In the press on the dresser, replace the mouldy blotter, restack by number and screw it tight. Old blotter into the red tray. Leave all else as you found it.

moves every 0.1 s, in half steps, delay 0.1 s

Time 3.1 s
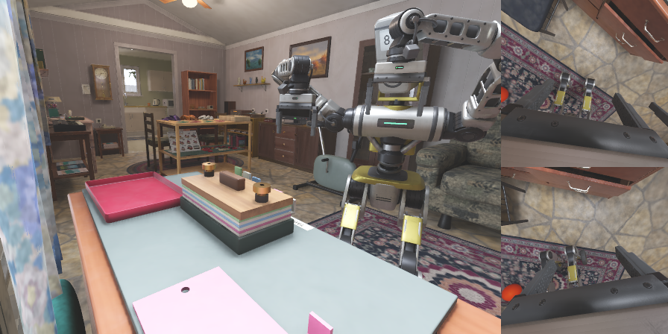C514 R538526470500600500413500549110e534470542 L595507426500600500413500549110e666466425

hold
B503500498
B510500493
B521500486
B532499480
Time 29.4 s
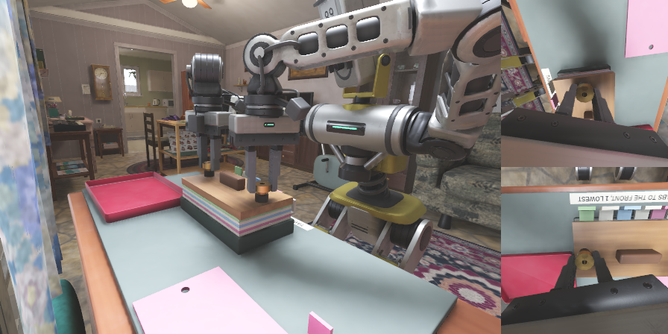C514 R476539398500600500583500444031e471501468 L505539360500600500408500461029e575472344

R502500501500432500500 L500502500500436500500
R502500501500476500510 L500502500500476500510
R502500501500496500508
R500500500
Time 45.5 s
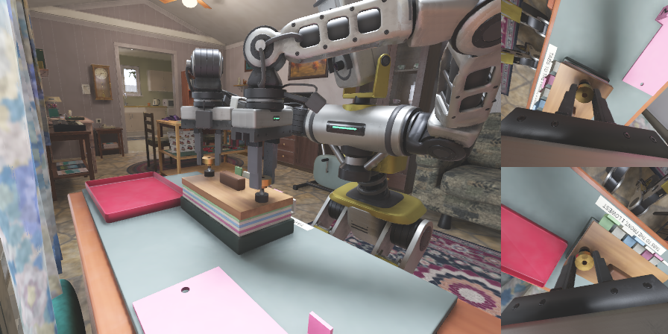C514 R476536398500600500600500491031e472502467 L505536360500600500437500422029e575470346

R494470495500514500500 L497474497500514500500
R483472486500542500500 L489474491500540500500
R469486475500572500500e510480478 L480484484500568500500e485516496
R461494466500590500500e516470474 L472494477500586500500e478522495
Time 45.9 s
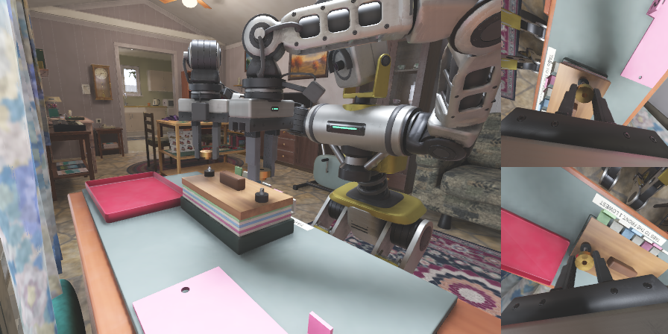C514 R474532397500600500597500476031e473499465 L504532359500600500427500432029e575470346

R459498465499598502500e517474470 L469498478500594500500e474528494
R456500465500602503500e517486463 L469500478500598500500e474532494
R456500465500602500500e518494458 L470500476500598500500e474530497
R459502467500602500500e519498457 L470500476500598500500e473528502
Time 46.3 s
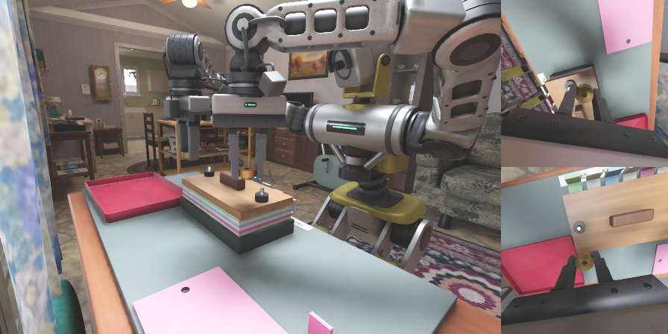C514 R465531389500600501557500418031e476494458 L498531354500600500400500494029e569476345

R463510470499602502500e518502458 L469500478500600500500e472528506
R469524475500602503500e513510467 L469500478500600500500e472526509
R477536481500602500500e506516477 L472502477500598500500e471524510
R488554490500602500500e497522495 L473506479500598500500e473524512
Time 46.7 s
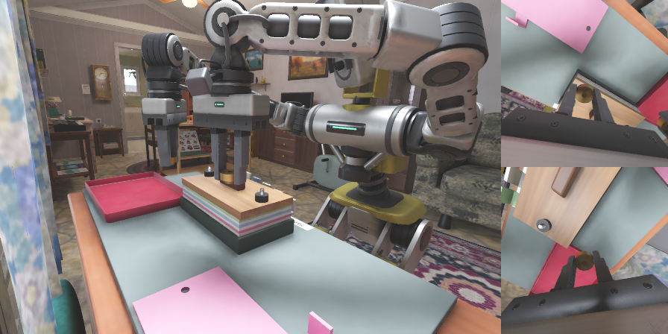C514 R457534383500600500483500401031e480494449 L491531349500600500423500563029e563482346

R495570496500596500500e489530507 L477510481499600502500e475526508
R500584500500568500500e484538513 L480516487499600502500e479524507
R502590501500538500500e484546510 L484522487500598500500e483522505
R499574502500516500500 L489534491500598500500e490524497
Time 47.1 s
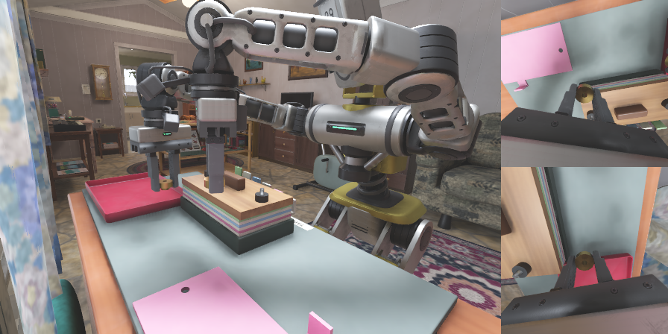C514 R455548381500600500426500433031e478501449 L486534345500600500486500599029e558488348

R500550500 L494542495500600500500e496524492
R500530500 L497546497500600500500e502526488
R500518500 L500552500500592500500e503528484
R500508500 L500570500500562500500e504534483
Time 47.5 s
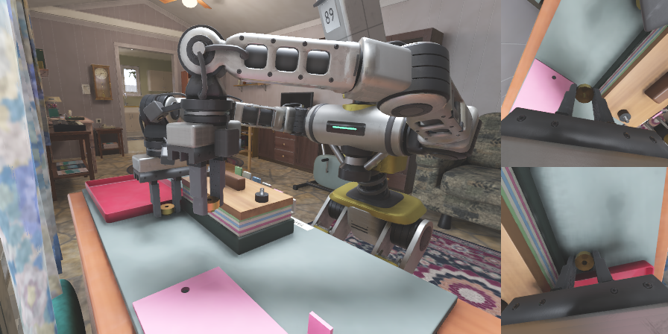C514 R455561381500600500421500438031e476507450 L484542344500600500557500582029e556493347

R500502500500502500511 L500580500499530502500e504536483
L500568500e500530487
L500544500500502500500e499518494
L500526500
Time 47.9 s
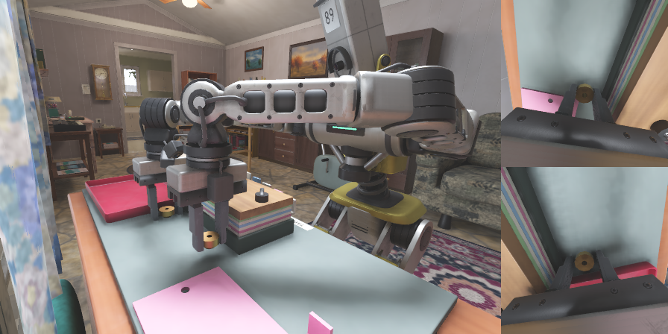C514 R455562381500600500421500439042e476508450 L484558344500600500579501561029e557501343

L500518500
hold
L500504500500500500513
hold
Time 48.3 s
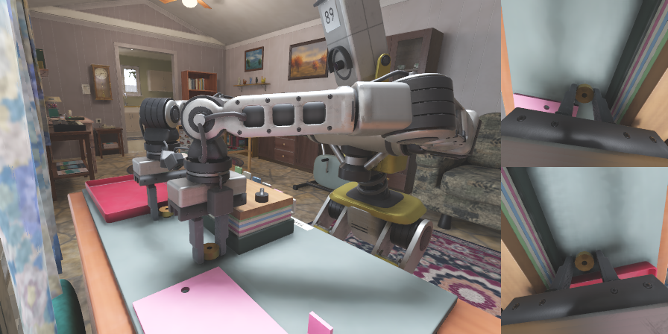C514 R455562381500600500421500439042e476508450 L484562344500600500579500561029e556502343

hold
hold
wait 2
R500484500 L500486500
R500464500 L500466500
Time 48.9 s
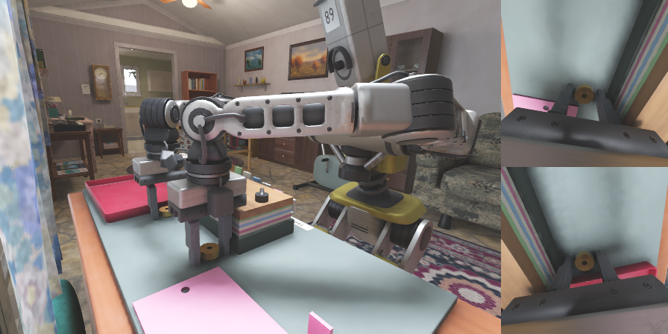C514 R455562381500600500421500439042e476508450 L484562344500600500579500561042e556503343

R500434500 L500438500
R502412501 L500416500
R505400509 L502404507
R510404523 L503406518500500500492e500452523
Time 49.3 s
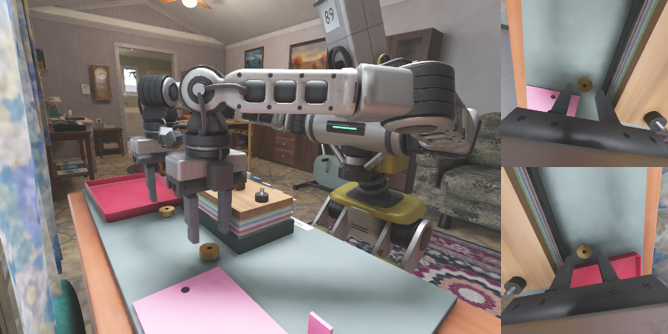C514 R455549382500600500421500439042e477502450 L484550344500600500579500561042e557498344

R517430555 L508426547
R528460584e472476593 L512448574
R532484598e472484608 L515472594
R534496602 L516490598
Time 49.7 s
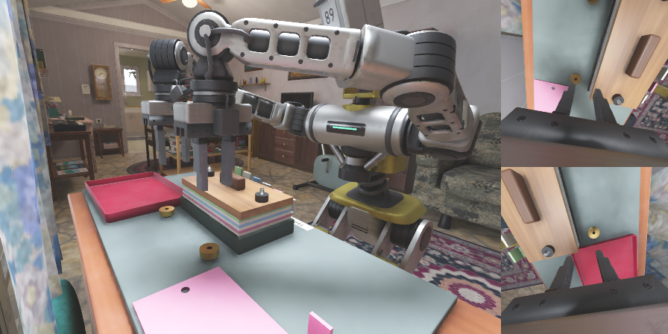C514 R459533392500600500421500439042e475494461 L486533353500600500579501561034e557488348

R535502603 L516498595
R535502603 L515500589
R537500604 L511506566
R535500603 L506512538e497496507
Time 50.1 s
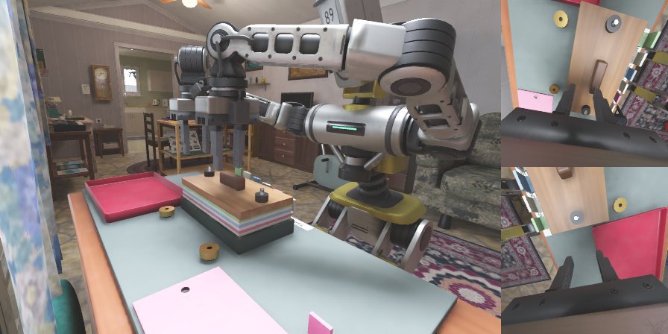C514 R467532414500600499421500439042e472495485 L490532374500600499579501561034e558485350

R535502600 L502510517e499496504
R533502593
R526500570
R516500547
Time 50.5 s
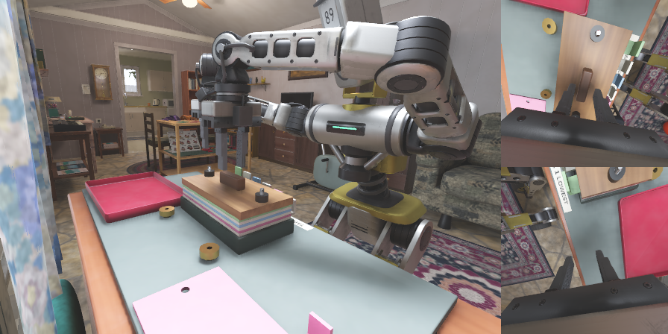C514 R474532436500600499421499439042e475499505 L491533379500600500579501561034e557484351

R508502522
hold
hold
R500500500
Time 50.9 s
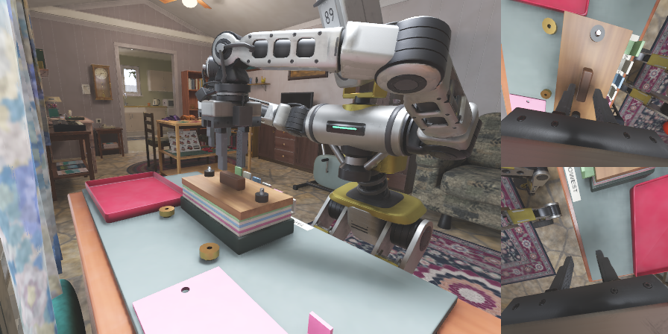C514 R477532442500600500421500439042e476500511 L491533379500600500579500561034e557484351

L500502500
L501512498
L500524497
L498530499
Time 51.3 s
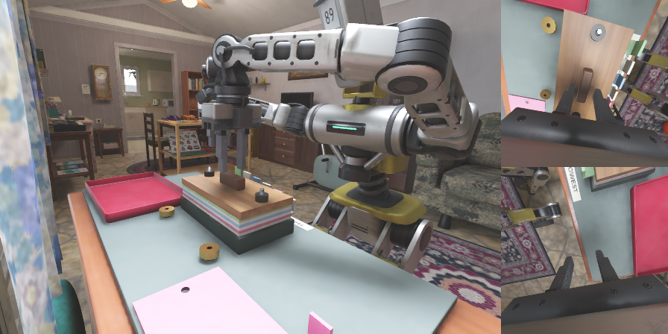C514 R477532442500600500421500439042e476500511 L491535379500600500579500561034e557484351

L500530500
L500526500
L500524500
L500514500
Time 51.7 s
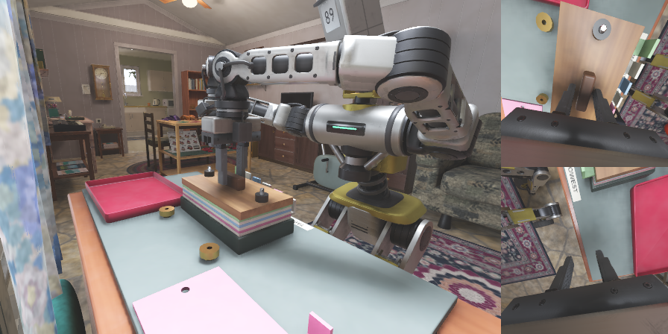C514 R477532442500600500421500439042e476500511 L491541379500600500579500561034e557487349

hold
hold
L500500500501500498466
hold
